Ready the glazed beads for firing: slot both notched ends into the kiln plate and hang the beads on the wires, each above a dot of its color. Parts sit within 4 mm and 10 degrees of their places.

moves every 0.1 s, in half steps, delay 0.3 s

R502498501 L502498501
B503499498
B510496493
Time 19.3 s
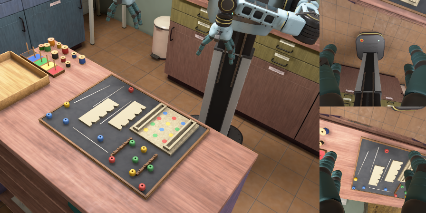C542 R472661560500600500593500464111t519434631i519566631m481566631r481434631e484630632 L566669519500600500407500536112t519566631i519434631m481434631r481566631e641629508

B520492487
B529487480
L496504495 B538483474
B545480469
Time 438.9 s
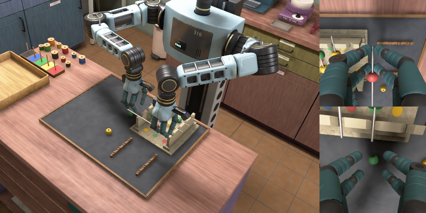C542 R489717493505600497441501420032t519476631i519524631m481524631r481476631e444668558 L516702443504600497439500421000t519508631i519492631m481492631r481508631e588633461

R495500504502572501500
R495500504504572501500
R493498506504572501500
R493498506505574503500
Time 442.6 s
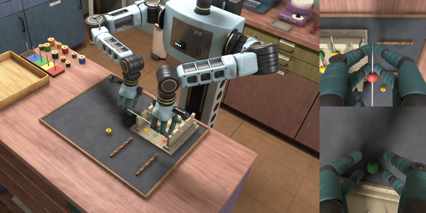C542 R481726496493600503536500593032t519476631i519524631m481524631r481476631e444672559 L516702443504600497439500421000t519508631i519492631m481492631r481508631e588633461

R501508502
hold
R501500502
hold
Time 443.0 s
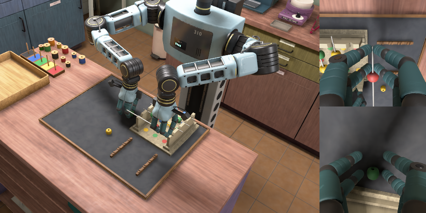C542 R481730496493600503536500593032t519476631i519524631m481524631r481476631e444673560 L516702443504600497439500421000t519507630i519492631m481493630r481508631e588633461

hold
Rt500504500i500495500m500495500r500506500
hold
Rt500504500m500495500
Rt500504500i500495500m500495500r500504500
Rt500501500i500498500m500497499r500503499
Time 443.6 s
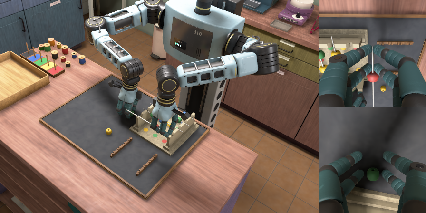C542 R481730496493600503536500593028t519478631i519523631m481522631r481478631e444674560 L516702443504600497439500421000t519507630i519492631m481493630r481508631e588633461

Rt500504499i500493498m500493498r500508498
Rt500505498i500492497m500490496r500511496
Ri500492497
Rt500504499i500494498m500490497r500510497 Lt500496499i500507497m500505498r500495498
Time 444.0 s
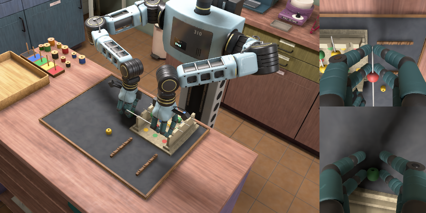C542 R481730496493600503536500593020t519481631i519518631m481518631r481482631e444673560 L516702443504600497439500421000t519507630i519492631m481493630r481508631e588633461

Ri500497499r500510497
R501496502t500501500
R501490502
R501478502499498502500t500496502i500507503m500499500r500500501
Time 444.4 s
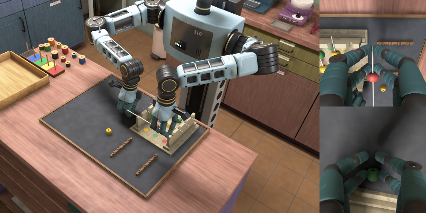C542 R481730496493600503536500593006t519487629i519510628m481517631r481484631e444673560 L516702443504600497439500421000t519507630i519492631m481493630r481508631e588633461

R501464504500496506500r500500501
R504454505498490515500r500501500
R504448507496482528500m500498500e508458479
R507454508496474543500m500497500r500502499
